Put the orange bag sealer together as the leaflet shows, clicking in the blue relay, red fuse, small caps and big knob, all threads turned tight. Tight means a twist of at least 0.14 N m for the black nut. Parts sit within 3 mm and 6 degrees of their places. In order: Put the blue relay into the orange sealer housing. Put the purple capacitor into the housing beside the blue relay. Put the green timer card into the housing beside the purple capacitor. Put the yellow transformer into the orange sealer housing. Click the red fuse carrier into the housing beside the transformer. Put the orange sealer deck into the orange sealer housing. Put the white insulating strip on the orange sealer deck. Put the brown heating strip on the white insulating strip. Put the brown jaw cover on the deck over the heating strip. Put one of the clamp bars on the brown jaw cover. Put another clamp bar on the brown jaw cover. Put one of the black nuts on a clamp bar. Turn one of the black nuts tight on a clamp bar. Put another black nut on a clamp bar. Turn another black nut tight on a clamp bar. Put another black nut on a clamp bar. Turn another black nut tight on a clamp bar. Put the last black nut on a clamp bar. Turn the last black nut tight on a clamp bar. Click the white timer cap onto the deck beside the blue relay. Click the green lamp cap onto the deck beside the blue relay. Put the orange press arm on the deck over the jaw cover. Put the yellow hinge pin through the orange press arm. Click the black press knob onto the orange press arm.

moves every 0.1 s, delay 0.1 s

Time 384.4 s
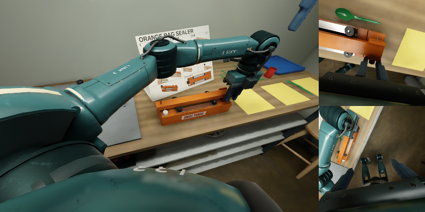C546 R568512298501600500583499444110e586472226 L575584342500600499597500525023e501535327 E534546

L480467504501498500500
L460477507500496500525
L448487510500495500500
L444493510500496500500
L444498510499496500500
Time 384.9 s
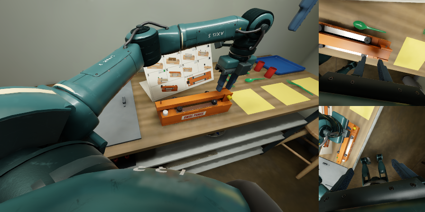C546 R568512298501600500583499444110e586472226 L561572344500600500596500530038e487529335 E534546

L444500510499495500500
L444501510499495501500
L443501510500495501500
L443501511500495501500
L443501511499494501500
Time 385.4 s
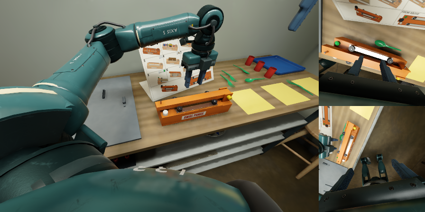C546 R568512298501600500583499444110e586472226 L532571350501600500593499537048e458531342 E534546

L444502511499494501500
L444502511500494500500
L445501512500494500500
L445501512500493500500
L446501512499492501500
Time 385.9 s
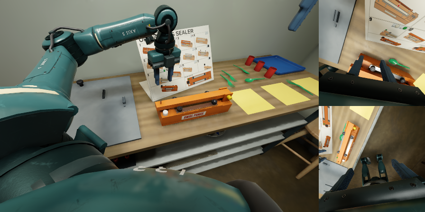C546 R569512298501600500583499444110e586472226 L502571356501600500588499547048e431533337 E534546

L445502513499492501500
L445504514500491501500
L445506515500490501500
L447507515500489500500
L448509516500489500500
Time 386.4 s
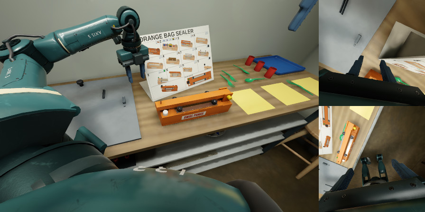C546 R568512298501600500583499444110e586472226 L473573363500600500580500561048e410535326 E534546

L448511517500488501500
L448512518500487501500
L448512519500487500500
L448512519501488500500
L448511519501489501500
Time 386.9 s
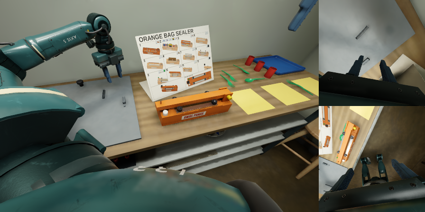C546 R568512298501600500583499444110e586472226 L446579372501600499564500577048e398536315 E534546

L448510519501489501500
L448510519500490500500
L448509519500490500500
L447508518500491501500
L447507517501492501500
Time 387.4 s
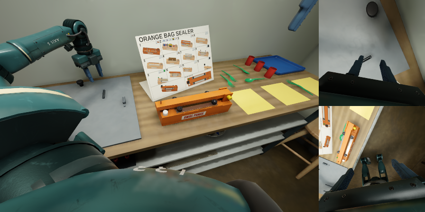C546 R568512298501600500583499444110e586472226 L418584382501600499548500588048e394536311 E534546

L449507517501493500500
L453506516500494500500
L463504513500496501500
L475503508500497501500
L488501504
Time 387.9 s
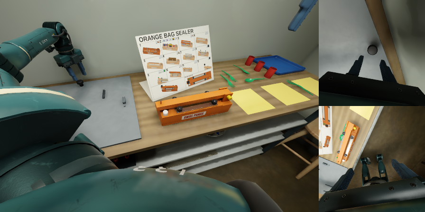C546 R568512298501600500583499444110e586472226 L393588390501600499537500593048e398537315 E534546

L497500502
hold
hold
L500500500
L499502500
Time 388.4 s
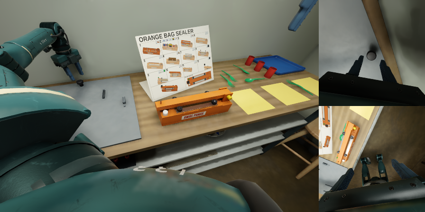C546 R568512298501600500583499444110e586472226 L389588391500600500536500593048e399537316 E534546

L499513500501500500500
L498523499
L498524499
L500518500
L501510500
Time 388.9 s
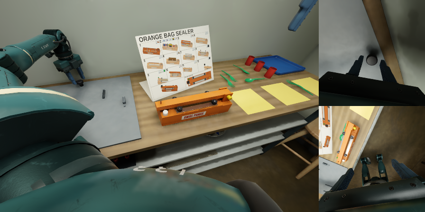C546 R568512298501600500583499444110e586472226 L389596390500600500536500593048e398538316 E534546

hold
hold
L500500500500500500460
L500500500500500500460
L500500500500500500460
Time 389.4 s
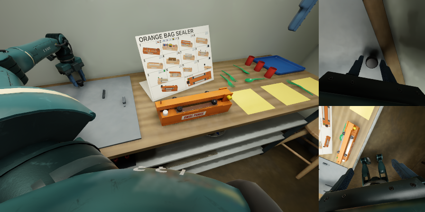C546 R568512298501600500583499444110e586472226 L389598390500600501536499593044e398538316 E534546

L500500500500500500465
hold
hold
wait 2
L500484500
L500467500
